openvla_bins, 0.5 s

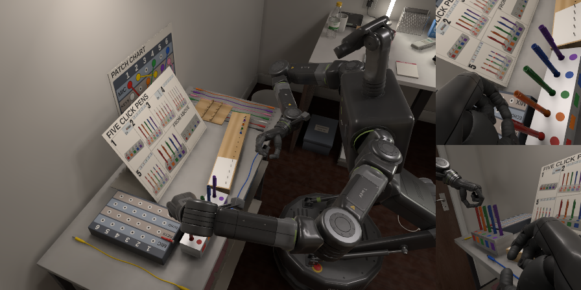R 175 49 1151, -16 94 -32, -88 -28 -39, 4, tips 17 33 106, 18 61 108, 6 43 74, -10 40 66, -21 39 60. L -78 208 891, -7 68 73, 37 70 -61, 0, tips 18 -38 103, 20 -52 105, 6 -44 64, -10 -42 58, -22 -41 52. Base. Camera 1695, 0 -71 -70

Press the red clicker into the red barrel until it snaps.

127 129 128 128 128 128 11 128 128 128 128 128 128 128 128 128 128 128 128 128 128 128 128 113 112 122 135 120 0 128 127 127 128 128 128 128 128 128 128 128 128 128 128 128 128 128 128
